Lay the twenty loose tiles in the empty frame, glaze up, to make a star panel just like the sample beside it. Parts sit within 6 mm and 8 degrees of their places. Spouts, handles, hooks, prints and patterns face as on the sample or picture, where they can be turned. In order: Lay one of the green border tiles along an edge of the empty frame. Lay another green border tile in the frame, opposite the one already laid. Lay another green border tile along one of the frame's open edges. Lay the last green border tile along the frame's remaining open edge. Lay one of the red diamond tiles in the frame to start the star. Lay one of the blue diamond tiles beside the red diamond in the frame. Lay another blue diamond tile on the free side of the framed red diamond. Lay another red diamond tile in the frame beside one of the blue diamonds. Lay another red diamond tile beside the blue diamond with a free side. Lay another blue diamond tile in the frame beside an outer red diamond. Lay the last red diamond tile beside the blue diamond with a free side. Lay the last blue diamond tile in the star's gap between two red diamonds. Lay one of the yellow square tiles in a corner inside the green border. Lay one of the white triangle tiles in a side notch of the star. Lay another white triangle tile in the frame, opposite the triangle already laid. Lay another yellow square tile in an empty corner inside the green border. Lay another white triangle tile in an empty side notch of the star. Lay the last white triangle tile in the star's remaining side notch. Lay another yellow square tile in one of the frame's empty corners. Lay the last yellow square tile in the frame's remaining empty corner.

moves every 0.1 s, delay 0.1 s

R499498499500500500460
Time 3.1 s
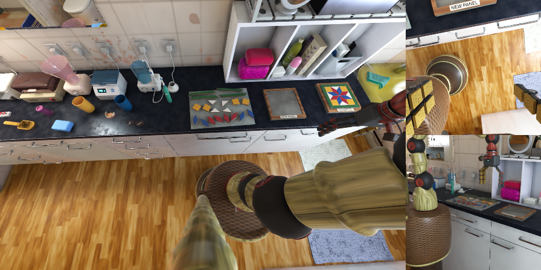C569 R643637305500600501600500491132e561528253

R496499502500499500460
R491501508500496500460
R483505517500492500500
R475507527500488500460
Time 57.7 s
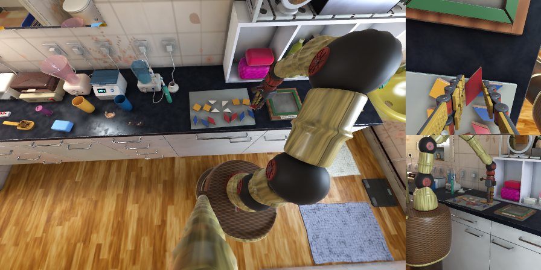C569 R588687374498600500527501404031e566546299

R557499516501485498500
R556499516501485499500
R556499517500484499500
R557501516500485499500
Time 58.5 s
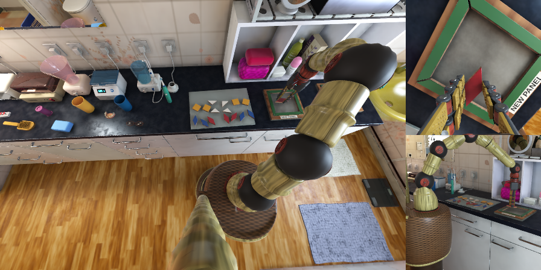C569 R634688388498600501565501424031e589561311

R535502510501490498500
R523501506500494499500
R512499504500497499500
R504499501
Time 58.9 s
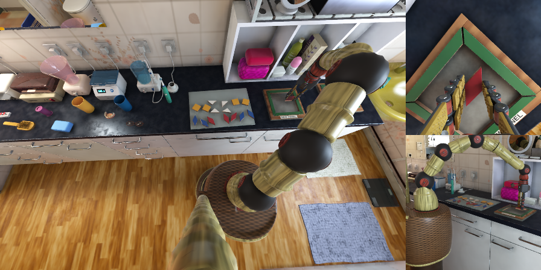C569 R648690392499600501575501433031e597569315

R500498500501499499500
hold
hold
hold
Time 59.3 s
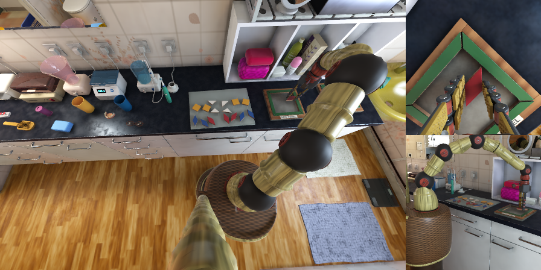C569 R650690393500600501576501435031e598570315

R499498499
hold
R497497499
hold
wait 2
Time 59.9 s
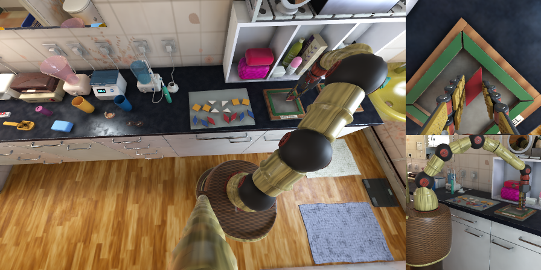C569 R650690393500600501576501435031e597569315

hold
R499500499
R498502498
R498504498
R499504499
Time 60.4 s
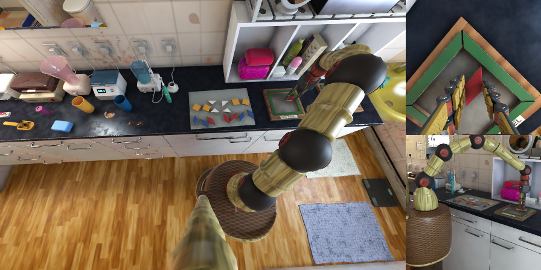C569 R649691393500600501576501435031e597570315

R499505499
R499505499
R499504499
R499502499
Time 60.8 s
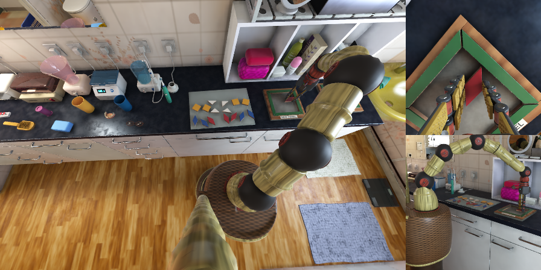C569 R649694393500600501576501435031e598571316

hold
hold
hold
R499499499500500500510
R499499499500500500504
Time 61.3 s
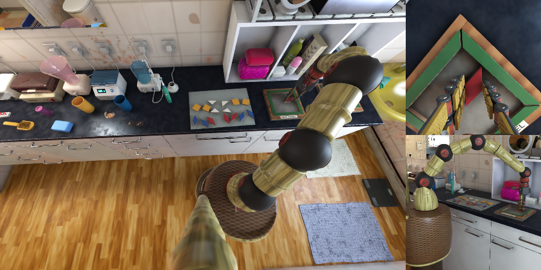C569 R649695393500600501576501435031e598571316

hold
hold
hold
hold
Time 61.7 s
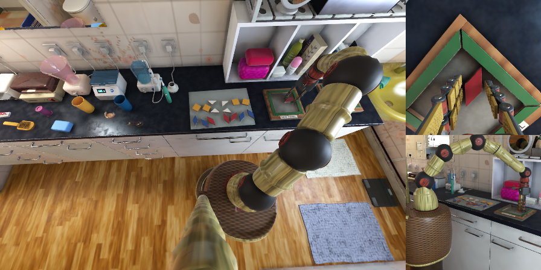C569 R650695393500600501576501435041e598572316

hold
hold
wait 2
R498494499
R497490498500499500508
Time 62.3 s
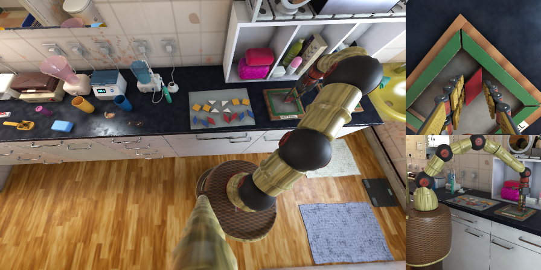C569 R649695393500600501576501435035e598572316

R492485496500498500500
R485485493500495500500
R472486488500491500500
R461489484500487500500
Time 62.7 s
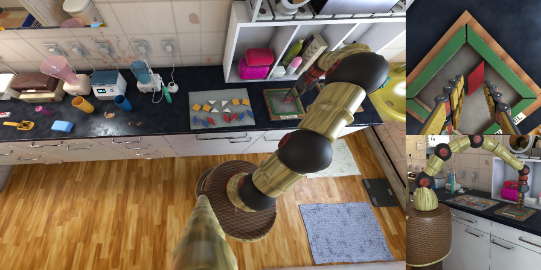C569 R646690391500600501579501438035e596568314

R453492481500484500500
R450495479500483500500
R448497479499483500500
R449498478499483501500
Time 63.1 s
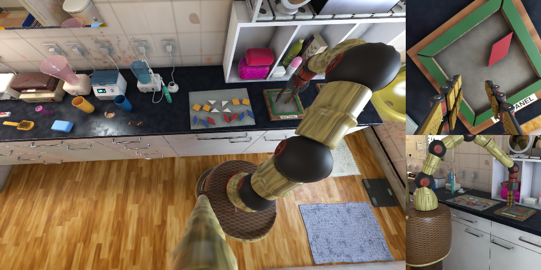C569 R628688383500600502590500457043e586558308

R449499479499482501500
R449500478500482501500
R448501479500482500500
R448502478500483501500
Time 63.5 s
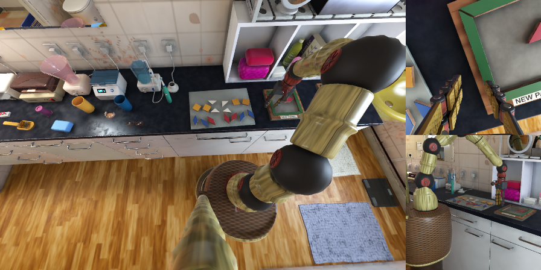C569 R608688375500600501598500480043e576551302

R449504479499483501500
R453504480500484501500
R460504483500486501500
R468503486500489501500
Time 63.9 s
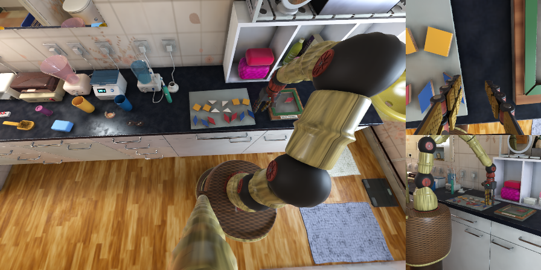C569 R588690367500600501600500503043e567546297

R478502490499493501500
R488501494500496501500
R495500497500498501500
hold
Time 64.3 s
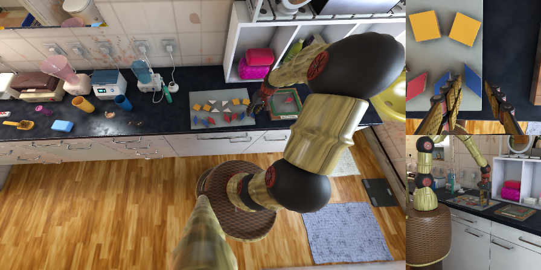C569 R580692364500600501599500513043e563545294

R501498499500500500500
hold
hold
R500502500
